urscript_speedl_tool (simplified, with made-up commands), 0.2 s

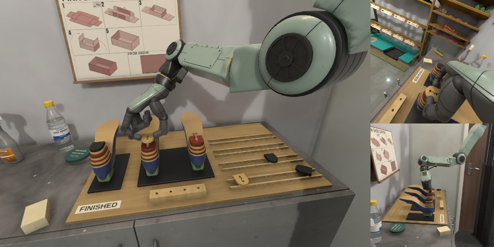R -126 264 455, 4 97 -26, -99 0 -14, 19, tips 23 29 130, 23 80 131, 8 54 76, -14 51 67. Base. Camera 423, -2 43 90, 100 5 0

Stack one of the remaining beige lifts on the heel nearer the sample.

speedl(in_tool([0.001, 0.005, 0.008, 0.01, -0.02, -0.02]), a=5)
rq_move(246)
set_thumb([0.000, 0.000, 0.000])
set_index([0.000, 0.000, 0.000])
set_middle([0.000, 0.000, 0.000])
set_ring([0.000, 0.000, 0.000])
set_base([0.000, 0.000, 0.00])
